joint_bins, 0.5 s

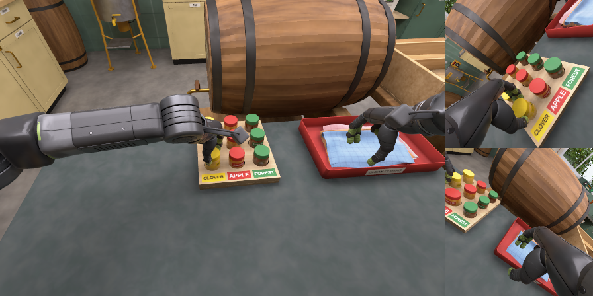R joints 89 83 -74 124 -107 69 -142, 435 -341 152, -1 0 -100, 100 9 -1, 52, tips 14 13 124, 24 79 125, 7 80 125, -10 41 66, -22 40 59. L joints 90 25 -90 105 52 -72 66, 506 -1 75, 0 0 -100, -94 34 0, 36, tips 15 -21 124, 24 -72 126, 7 -73 125, -10 -43 56, -22 -42 51. Torso joints 244. Base. Head -3 42. Camera 118 -6 512, 68 -4 -73, -5 -100 0

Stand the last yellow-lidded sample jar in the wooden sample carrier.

128 128 128 128 128 128 128 138 128 128 128 128 128 128 128 128 128 128 128 128 128 128 128 125 128 127 128 125 130 129 58 128 128 128 128 128 128 128 128 128 128 128 128 128 128 128 128 128 128 128 128 128
